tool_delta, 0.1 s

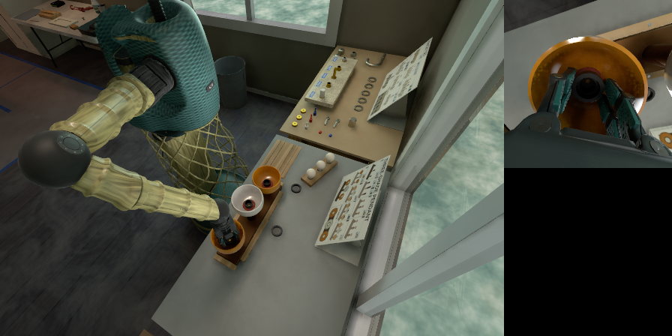R -195 994 399, 0 100 -1, 88 0 47, 50. Base. Camera 1144, -8 80 60, 100 10 0

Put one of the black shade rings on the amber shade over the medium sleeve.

R500501504500500500490
